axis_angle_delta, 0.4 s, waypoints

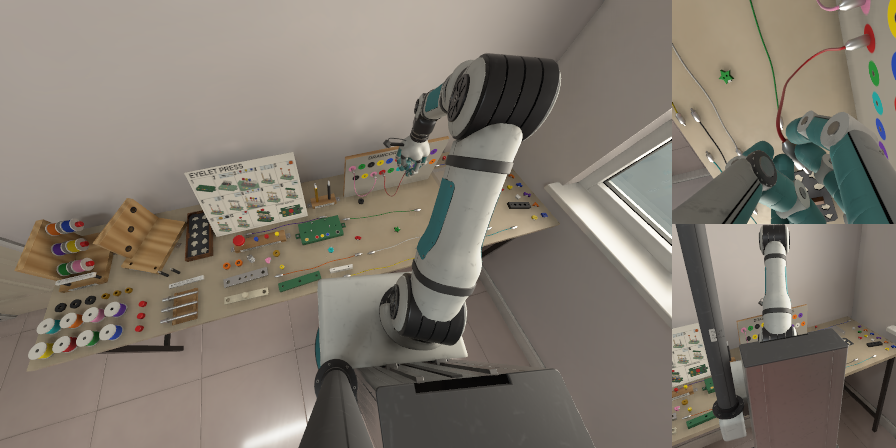R 589 -144 254, -5 1 -100, 47 -88 -3, 25, tips 0 28 100, 15 -5 146, 11 12 147, -10 13 147, -15 -5 146. Base. Camera 8 181 917, 48 -4 -88, -8 -100 0

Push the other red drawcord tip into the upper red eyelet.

position: 2.8 -0.4 3.3; rotation: -0.06 -0.08 0.99 27.9; gripper: 0.9; thumb: 0.0 0.0 0.1; index: 0.1 0.0 0.0; middle: -1.0 -0.1 -0.4; ring: 1.0 -0.1 -0.4; little: 0.0 0.0 0.0
base: 0.0 0.0 0.0
